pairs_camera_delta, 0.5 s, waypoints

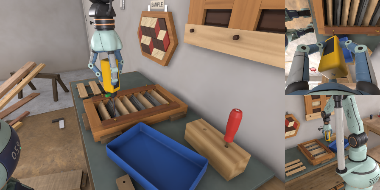R -107 -57 536, 1 90 43, 100 2 -7, 41, tips 0 -27 146, 23 14 145, -27 17 146. Base. Camera 1207, 0 -88 -47

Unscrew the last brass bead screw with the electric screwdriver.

position x=+1 y=+5 z=+2 rotation rx=-0.1 ry=+0.0 rz=-0.1 grip=-14 thumb thumb_x=+0 thumb_y=+27 thumb_z=-13 index index_x=-30 index_y=-18 index_z=-19 middle middle_x=+34 middle_y=-23 middle_z=-22 | base forward=-1 left=+0 turn_left=+0.0
